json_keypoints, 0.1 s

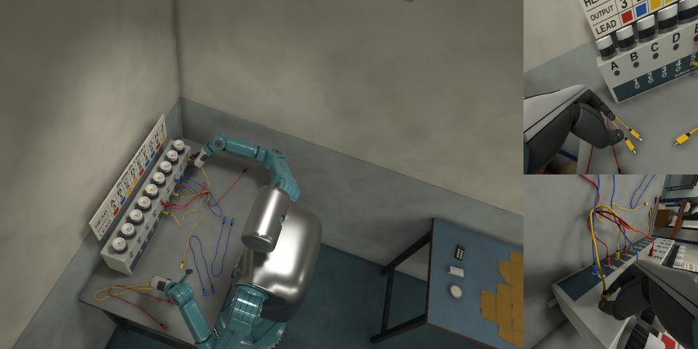R 569 -426 146, 76 -20 -62, -3 94 -34, 3, tips 17 34 123, 16 61 126, 7 45 63. L 416 186 135, 9 -31 -95, -99 -15 -5, 12, tips 15 -28 124, 15 -66 125, 6 -44 74. Base. Camera 76 562 1726, 6 -55 -83, -94 -31 14
{"right": {"points": [477.5, -402.2, 220.6, 568.9, -437.3, 150.3, 568.3, -415.4, 142.4], "thumb": [17.4, 34.3, 123.3], "index": [15.9, 60.8, 125.7], "middle": [6.8, 44.5, 63.2]}, "left": {"points": [404.9, 223.4, 248.9, 400.2, 183.5, 134.7, 431.8, 188.2, 136.3], "thumb": [15.0, -27.8, 124.1], "index": [15.2, -65.9, 125.3], "middle": [6.3, -43.6, 74.1]}, "base": [0.0, 0.0, 0.000]}

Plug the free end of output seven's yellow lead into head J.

{"right": {"points": [477.2, -402.2, 221.4, 568.7, -441.0, 152.4, 567.9, -411.8, 141.9], "thumb": [16.9, 28.3, 123.3], "index": [15.4, 66.4, 124.7], "middle": [6.8, 44.0, 66.7]}, "left": {"points": [404.6, 223.4, 248.7, 400.0, 183.5, 134.5, 431.6, 188.2, 136.1], "thumb": [14.8, -27.7, 124.1], "index": [14.6, -66.0, 125.6], "middle": [6.2, -43.5, 74.1]}, "base": [0.1, 0.0, 0.000]}
